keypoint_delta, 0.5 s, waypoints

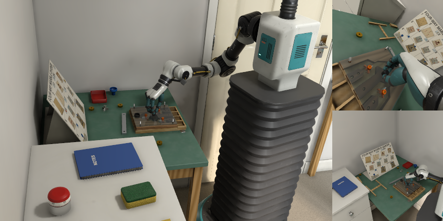R -2 918 1630, -5 100 -4, -72 -7 -69, 10, tips 15 35 124, 24 60 125, 6 60 125, -10 43 56, -22 42 51. Base. Camera 978, 3 49 87, 100 -6 0

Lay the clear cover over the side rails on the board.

R500500500504500503496500497t500496500i500503500m500503500r500499500l500500500 B500500500
